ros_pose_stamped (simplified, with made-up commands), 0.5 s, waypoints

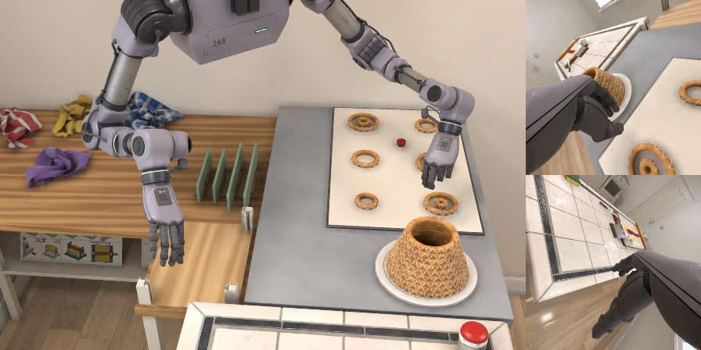R 360 -379 252, 0 -29 -96, 100 0 0, 96, tips 15 -12 123, 26 105 124, 5 106 125, -16 106 122, -40 102 103. L 411 387 142, 0 0 -100, -49 87 0, 20, tips 15 -30 124, 22 -65 125, 5 -64 125, -11 -40 66, -27 -38 59. Base. Camera 1443 -761 1253, -70 41 -59, 53 85 -3
right_pose: {position: {x: 0.3604, y: -0.3790, z: 0.2520}, orientation: {x: 0.699, y: 0.700, z: -0.103, w: 0.104}}
right_gripper: {position: 0.0960}
right_thumb: {thumb_x: 0.0150, thumb_y: -0.0121, thumb_z: 0.1230}
right_index: {index_x: 0.0259, index_y: 0.1055, index_z: 0.1244}
right_middle: {middle_x: 0.0050, middle_y: 0.1064, middle_z: 0.1253}
right_ring: {ring_x: -0.0161, ring_y: 0.1062, ring_z: 0.1217}
right_little: {little_x: -0.0397, little_y: 0.1020, little_z: 0.1032}
left_pose: {position: {x: 0.4105, y: 0.3870, z: 0.1423}, orientation: {x: -0.253, y: 0.967, z: 0.002, w: 0.001}}
left_gripper: {position: 0.0198}
left_thumb: {thumb_x: 0.0150, thumb_y: -0.0296, thumb_z: 0.1242}
left_index: {index_x: 0.0221, index_y: -0.0648, index_z: 0.1251}
left_middle: {middle_x: 0.0050, middle_y: -0.0640, middle_z: 0.1251}
left_ring: {ring_x: -0.0113, ring_y: -0.0401, ring_z: 0.0659}
left_little: {little_x: -0.0271, little_y: -0.0378, little_z: 0.0595}
base: {forward: 0.0000, left: 0.0000, turn_left: 0.000}

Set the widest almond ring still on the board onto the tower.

right_pose: {position: {x: 0.3605, y: -0.3791, z: 0.2521}, orientation: {x: 0.699, y: 0.700, z: -0.104, w: 0.105}}
right_thumb: {thumb_x: 0.0150, thumb_y: -0.0120, thumb_z: 0.1231}
right_index: {index_x: 0.0259, index_y: 0.1054, index_z: 0.1244}
right_middle: {middle_x: 0.0050, middle_y: 0.1063, middle_z: 0.1253}
right_ring: {ring_x: -0.0161, ring_y: 0.1062, ring_z: 0.1218}
left_pose: {position: {x: 0.2841, y: 0.5171, z: 0.0804}, orientation: {x: -0.253, y: 0.967, z: 0.001, w: 0.001}}
left_thumb: {thumb_x: 0.0151, thumb_y: -0.0295, thumb_z: 0.1242}
left_index: {index_x: 0.0220, index_y: -0.0649, index_z: 0.1251}
left_middle: {middle_x: 0.0050, middle_y: -0.0639, middle_z: 0.1251}
left_ring: {ring_x: -0.0114, ring_y: -0.0401, ring_z: 0.0660}
left_little: {little_x: -0.0275, little_y: -0.0382, little_z: 0.0589}
base: {forward: -0.0001, left: -0.0002, turn_left: 0.000}
